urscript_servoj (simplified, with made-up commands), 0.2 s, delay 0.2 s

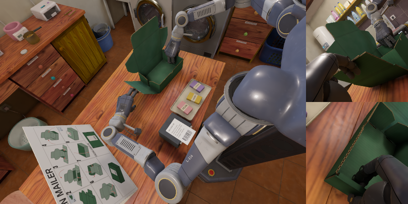R joints 32 80 -103 71 107 -59 -59, 515 -110 864, 1 -21 -98, -2 98 -21, 7, tips 16 36 124, 24 57 125, 6 59 123, -10 43 54, -22 41 51. L joints 77 51 -86 64 137 -72 -101, 496 265 903, 31 -62 -72, -30 65 -70, 64, tips 15 -7 124, 24 -86 125, 7 -86 125, -10 -41 66, -22 -39 60. Torso joints 596. Base. Camera 121 453 1550, 39 -31 -87, -75 -65 -10
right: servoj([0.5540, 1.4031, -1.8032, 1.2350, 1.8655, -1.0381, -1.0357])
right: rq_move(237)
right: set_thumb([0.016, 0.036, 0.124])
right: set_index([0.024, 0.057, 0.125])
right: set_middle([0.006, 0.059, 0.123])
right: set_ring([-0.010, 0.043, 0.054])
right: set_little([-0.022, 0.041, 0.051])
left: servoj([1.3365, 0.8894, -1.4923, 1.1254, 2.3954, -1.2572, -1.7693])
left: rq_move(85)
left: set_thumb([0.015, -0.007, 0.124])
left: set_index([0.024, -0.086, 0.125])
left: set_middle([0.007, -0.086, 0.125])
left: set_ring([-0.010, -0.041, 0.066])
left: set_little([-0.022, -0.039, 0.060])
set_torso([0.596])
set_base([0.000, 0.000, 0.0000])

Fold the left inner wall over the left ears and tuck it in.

right: servoj([0.5513, 1.3956, -1.8048, 1.2234, 1.8688, -1.0420, -1.0436])
right: rq_move(253)
right: set_thumb([0.018, 0.048, 0.120])
right: set_index([0.022, 0.048, 0.122])
right: set_middle([0.006, 0.060, 0.123])
right: set_ring([-0.010, 0.043, 0.056])
left: servoj([1.2155, 0.9425, -1.4516, 1.1654, 2.4121, -1.2982, -1.7013])
left: rq_move(84)
left: set_index([0.024, -0.087, 0.125])
left: set_middle([0.007, -0.087, 0.125])
left: set_little([-0.021, -0.039, 0.060])
